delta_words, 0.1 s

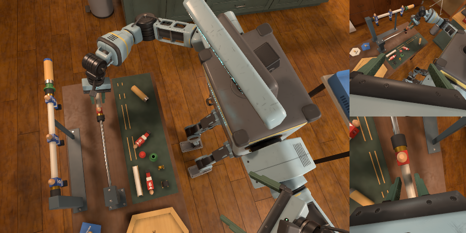R -269 935 435, -12 95 -30, -95 -19 -23, 34. L 200 519 9, -56 66 51, 62 -8 78, 110. Base. Camera 1075, 8 93 37, 100 -9 0

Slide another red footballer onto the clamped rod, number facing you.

R right 2 up 12 away 3 tipaway 0 L right 0 B500500500
